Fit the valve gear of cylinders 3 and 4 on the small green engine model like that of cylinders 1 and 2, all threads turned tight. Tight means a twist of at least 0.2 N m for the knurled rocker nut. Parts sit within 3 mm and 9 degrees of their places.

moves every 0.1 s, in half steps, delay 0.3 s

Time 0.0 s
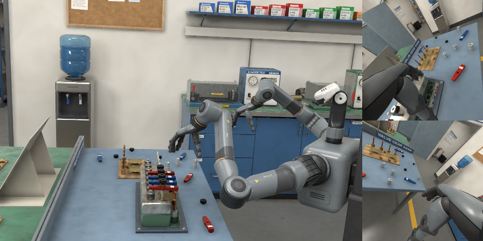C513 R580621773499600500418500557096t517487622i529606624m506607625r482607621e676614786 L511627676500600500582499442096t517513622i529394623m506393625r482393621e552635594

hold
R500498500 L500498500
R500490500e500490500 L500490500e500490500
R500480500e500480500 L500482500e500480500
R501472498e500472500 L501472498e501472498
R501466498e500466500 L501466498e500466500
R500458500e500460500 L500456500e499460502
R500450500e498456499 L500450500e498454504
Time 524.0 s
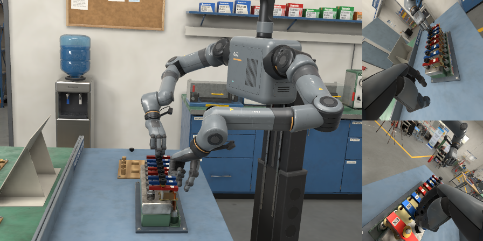C513 R483628673500600500529500404019t517528624i525565624m506563625r487541566e496551776 L506619566487599489566500425013t516474623i525433625m506457574r487460567e611557570

R503500499499596502500t501508498i500494498r500500497
R501500498499598502500t502509498m500495498r500500497
R501500498499598502500
R501500498499598502500r500500497
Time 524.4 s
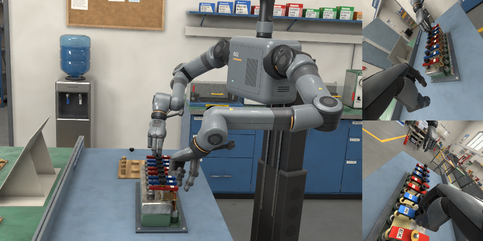C513 R483628673501600501476501403018t516530623i525564625m506563624r487541564e505559781 L506619566487599489566500425013t516474623i525433625m506457574r487460567e611557570

R501500498502600501500
R499500497502600501500r500501497e558578415
R499502497502600501500
R499500497502598501500
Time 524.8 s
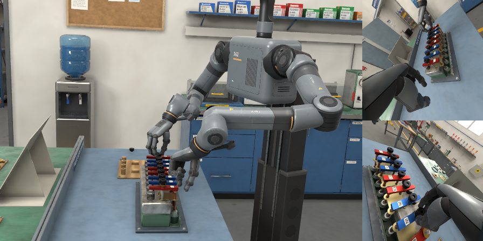C513 R482628672500600500417500444017t517530623i525564624m506563624r487541560e524580776 L506619566487599489566500425013t516474623i525433625m506457574r487460567e611557570

R499500497502598501500m500497499r500501498e533540389
R499500497500598500500
R497500496500596500500
R499500497503568499500
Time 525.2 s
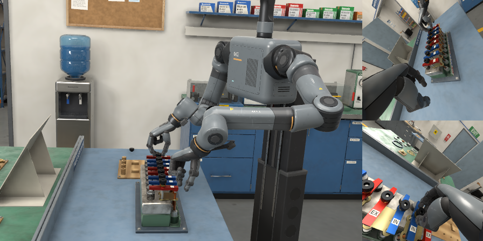C513 R482628672500600500401500515017t517529623i525564624m506562624r487542558e535595756 L506619566487599489566500425013t516474623i525433625m506457574r487460567e611557570

R499500497503530499500
hold
hold
Rt502507498i500497499m500498499
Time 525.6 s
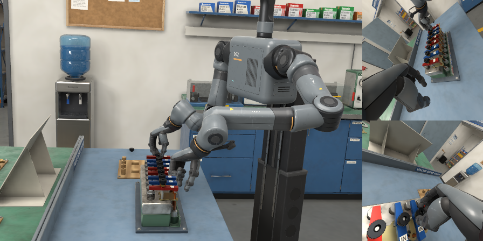C513 R482628672500600500426500567017t516529623i525564624m506563624r486543556e541599734 L506619566487599489566500425013t516474623i525433625m506457574r487460567e611557570

R499500497500496500500t500502500i500499500m500499500
R499500497500494500500t500499500i500501500m500501500
R501500498500488500500t500498500i500501500m500502500
R500502500501456498500t500498500i500502500m500502500e483496552
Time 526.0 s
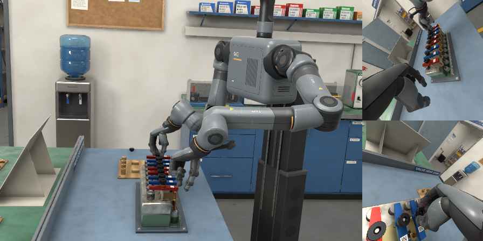C513 R482628672500600500426500567018t516529623i525564624m506563624r486543556e541599733 L506619566487599489566500425013t516474623i525433625m506457574r487460567e611557570

R500502500501420498500t500498500i500502500m500502500
R501500503500404500500i500501500
R503498504498402499500e466466613
R504500502499402497500m500501500r500500501
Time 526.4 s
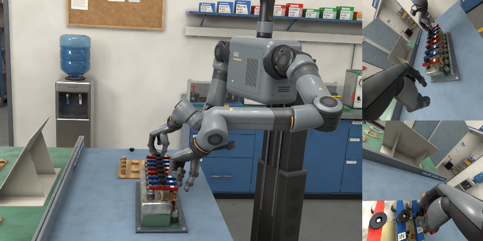C513 R482628672500600501412500547022t516527623i525566624m506565625r486543556e539598739 L506619566487599489566500425013t516474623i525433625m506457574r487460567e611557570

R502500501500400500500i500501500r500499504
R500498500500400500500t501500500m500501500r500499505e446428594
R499498502498402499500r500499505
R499498502499402497500r500499505
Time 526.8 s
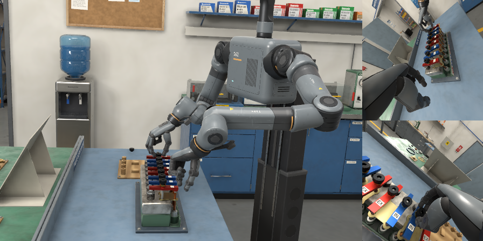C513 R483628672500600501403501476024t516526623i525566624m506567625r486543557e532592762 L506619566487599489566500425013t516474623i525433625m506457574r487460567e611557570

R499500502499402497500r500499505
R497498501498404499500r500499504
R495498502498406499500
R495498502499408497500
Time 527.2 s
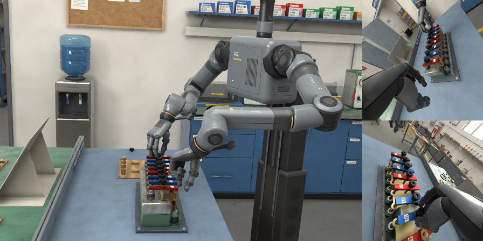C513 R483628672500600502445501417025t517526623i525567624m506567625r487541563e519575779 L506619566487599489566500425013t516474623i525433625m506457574r487460567e611557570

R493498501501412498500
R496496498498436499500
R502496496499472497500
Rm500503501
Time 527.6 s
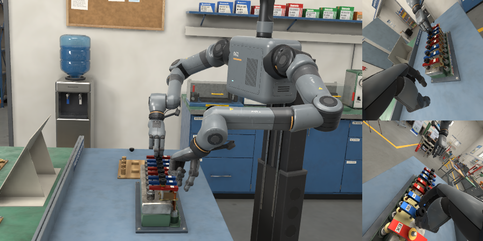C513 R483628673499600501512501401025t517526623i525567624m506567625r487540566e501554780 L506619566487599489566500425013t516474623i525433625m506457574r487460567e611557570

Rm500504501
R503500499t500501500m500502501
Rt500505500i500496500m500496500
R499500497500502500500
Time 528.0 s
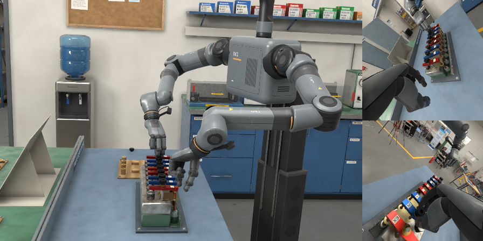C513 R482628673500600500532500405024t517526623i525568624m506566624r487540566e495549775 L506619566488599489566500425013t516474623i525433625m506457574r487460567e611557570

R500502500500506500500t500504500i500496500m500496500
R499500502500510500500t500501500i500501500m500500499
R499502502500534500500t501506498i500499499m500499499r500500499
R500502500500566500500t501510497i500496499m500496498r500500497e543536530
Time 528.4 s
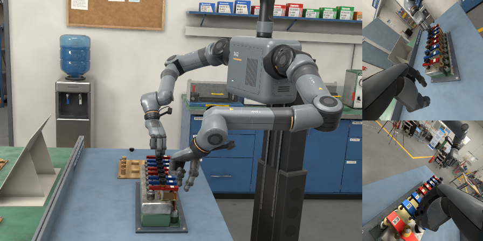C513 R483628673500600500531500405019t517528624i525565625m506564624r487540566e495549775 L506619566487599489566500425013t516474623i525433625m506457574r487460567e611557570

R503500499500586500500t501511497i500494499m500495499
R505500498499594502500r500500497
R504500497499596502500t503510497i500494498r500500497
R502500496499598502500
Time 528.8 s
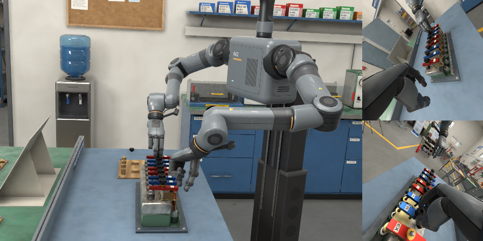C513 R482628673501600501497501400018t516530623i525566624m506563624r487540565e499552779 L506619566488599489566500425013t516474623i525433625m506457574r487460567e611557570

R502500496499600502500r500500497
R502500496499600502500
R500500496499600502500r500501497e561582419
R500500496502600501500
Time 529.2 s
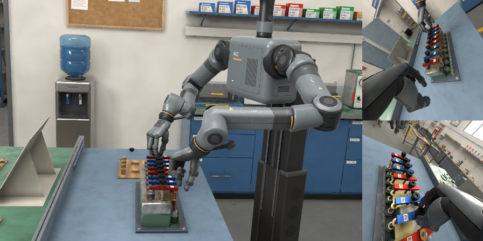C513 R482628673501600501432501427017t516530623i525565624m506562624r487540561e517572780 L506619566487599489566500425013t516474623i525433625m506457574r487460567e611557570

R498500495502600501500
R498500495502598501500t503511498r500501498e535546390
R498500495502598501500
R497500496500600500500
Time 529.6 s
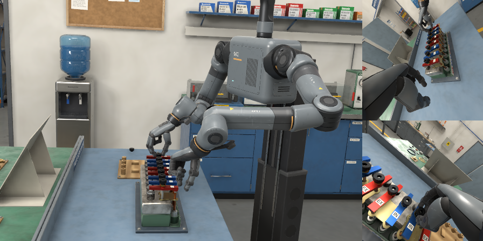C513 R482628673501600500400501493017t516530623i525565624m506562624r487541558e531590764 L506619566487599489566500425013t516474623i525433625m506457574r487460567e611557570

R497500496500578500500
R497500496502538501500
hold
hold
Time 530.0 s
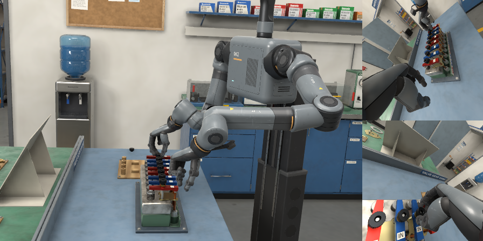C513 R483628672501600499420501560017t516530623i525565624m506562624r487542556e539598740 L506619566487599489566500425013t516474623i525433625m506457574r487460567e611557570

R496500498500498500500t503508498i500496499m500497499r500501500
R497500496500496500500t501503500i500499500m500499500
R497500496500494500500t500499500i500501500m500501500r500499500
R496500498500488500500t500499500i500501500m500502500r500499500
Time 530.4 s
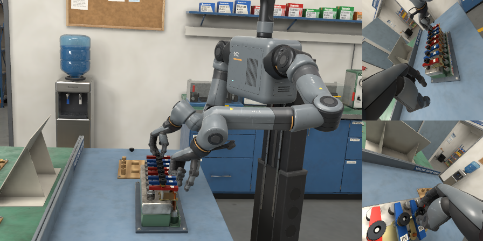C513 R483628672500600500426500567017t516530623i525565624m506563624r487542556e540599734 L506619566487599489566500425013t516474623i525433625m506457574r487460567e611557570

R498500499500456500500t500498500i500502500m500502500
R498500499500420500500i500502500m500502500
R501500503501404498500i500501500
R503500504501400498500i500498500
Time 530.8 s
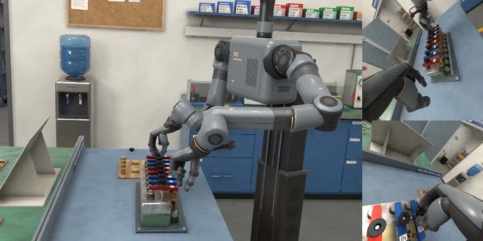C513 R482628672500600500421500561021t515528624i525566624m506565625r487542556e540598735 L506619566487599489566500425013t516474623i525433625m506457574r487460567e611557570

R503500504500400500500i500498500e459454609
R502500501498400499500
R500500500498402499500t500499500i500501500m500502500r500499504
R499498502498402499500e436416580
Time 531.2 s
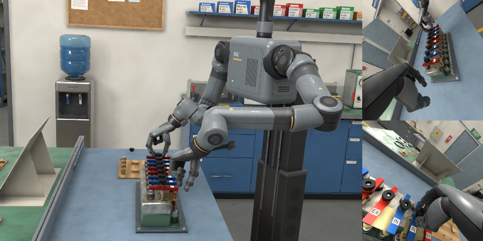C513 R482628672500600501400500494023t516527624i525566624m506566625r487542556e535594756 L506619566487599489566500425013t516474623i525433625m506457574r487460567e611557570

R499498502500402500500t501499500r500499505
R499498502500402500500i500501500r500500505
R497498501499402497500r500500505
R495498502499404497500r500500504
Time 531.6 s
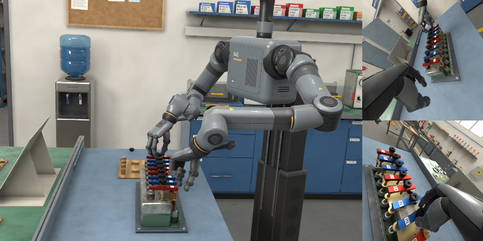C513 R483628672500600501430500428025t516526624i525567624m506567625r487541560e523580776 L506619566487599489566500425013t516474623i525433625m506457574r487460567e611557570

R495498502499408497500
R495498502501412498500e431434463
R496496498498438499500r500500501
R504496497499472497500
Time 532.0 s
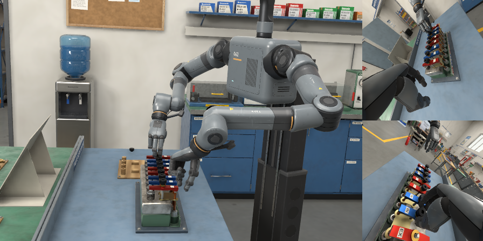C513 R483628673499600501496501400025t517526624i525567624m506568625r487540565e504558781 L506619566487599489566500425013t516474623i525433625m506457574r487460567e611557570

Rm500503501
Rm500504501
Rt500502500m500501501
Rt500506500i500496501m500496501
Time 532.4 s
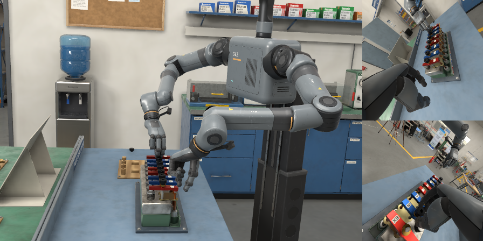C513 R482628673500600500532500405024t517526624i525568624m506565624r487540566e495549776 L506619566488599489566500425013t516474623i525433625m506457574r487460567e611557570

R498502499500502500500i500496500m500496500
R498502499500506500500i500495500m500495500
R500502500500510500500t500504499i500499499m500499499
R499502502500534500500t501508498i500497499m500497499r500500498
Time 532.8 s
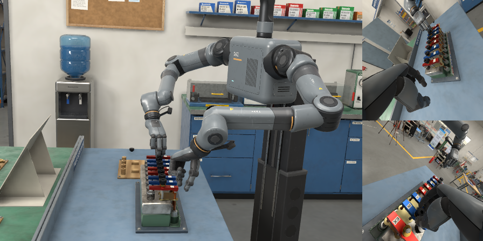C513 R483628673500600500532500405020t517529624i525566625m506565625r487540567e495550775 L506619566487599489566500425013t516474623i525433625m506457574r487460567e611557570

R500502500500566500500t501513496i500495498m500496497r500500497
R501502498500586500500m500495498
R503500499499594502500i499494499m500494498r500500497
R501500498499598502500t502512497r500500497
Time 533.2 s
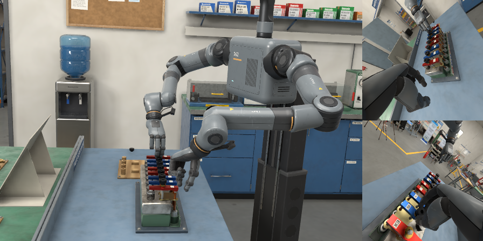C513 R482628673500600501513501401018t517530624i525565625m506564625r487540566e497550777 L506619566487599489566500425013t516474623i525433625m506457574r487460567e611557570

R500500496499600502500
R500500496499600502500t503511497r500500497
R499502497499602502500
R499502497501600503500
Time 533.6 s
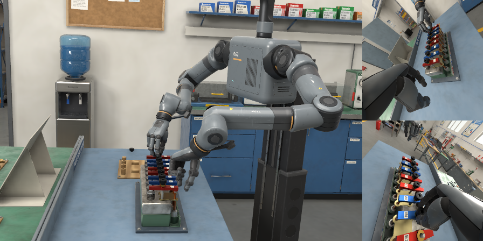C513 R483628673501600501447501415017t516531623i525564625m506563624r487540562e512566781 L506619566487599489566500425013t516474623i525433625m506457574r487460567e611557570

R499500497502600501500m500495498r500501498e551570407
R497502496502600501500
R497502496502598501500
R496500498502600501500r500501498e532536386
